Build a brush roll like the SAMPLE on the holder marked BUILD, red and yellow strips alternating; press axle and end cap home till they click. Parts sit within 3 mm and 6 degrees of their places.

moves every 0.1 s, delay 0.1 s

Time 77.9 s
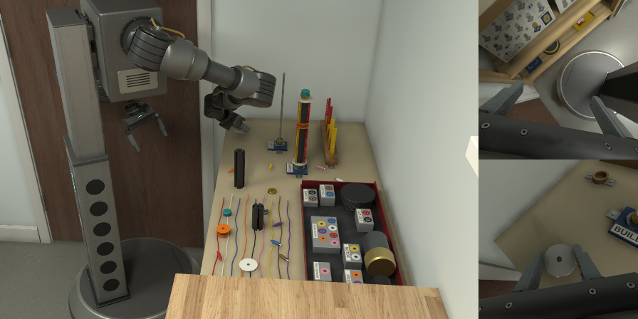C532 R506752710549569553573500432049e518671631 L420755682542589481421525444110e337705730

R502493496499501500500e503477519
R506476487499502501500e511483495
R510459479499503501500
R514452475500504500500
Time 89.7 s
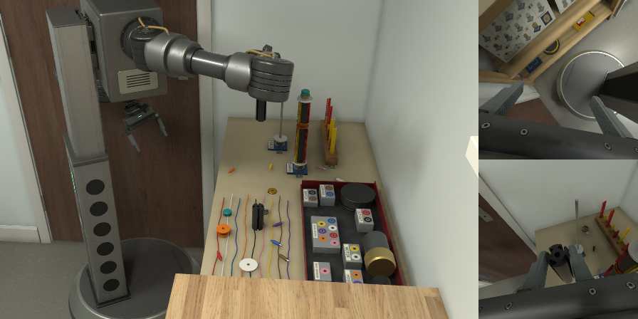C532 R523678661512558581599500486035e525622546 L420755682542589481421525444110e336705729

R518460533500503500500
R517461532500503500500e510467532
R517463532e508469532
R517466533501503499500e506471533
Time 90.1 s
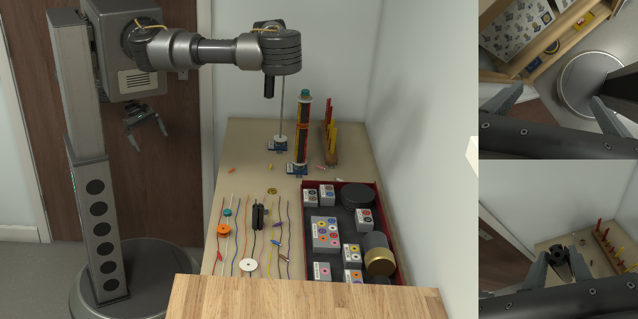C532 R530663674515558580598500482035e529609559 L420755682542589481421525444110e337705730

R518469536501503499500e506476535
R519476541500503500500
R521482545500503500500
R516493537
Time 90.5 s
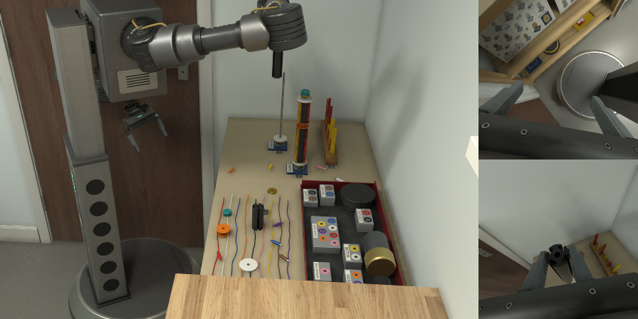C532 R538651690517558580598500479035e532601575 L420755682542589481421525444110e336705730

R509502524
R504505513501501500500
R503504507
R502503504
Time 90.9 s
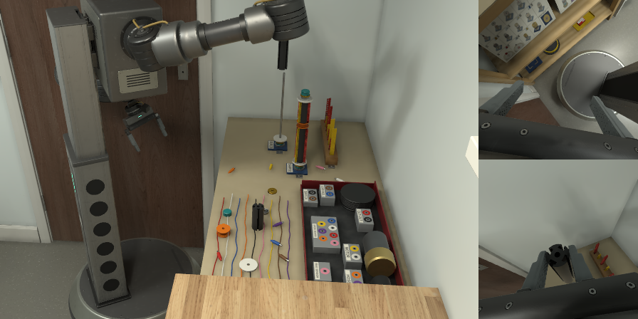C532 R541652699519557580597500477035e533602583 L420755682542589481421525444110e337705730

R501502504
hold
hold
hold
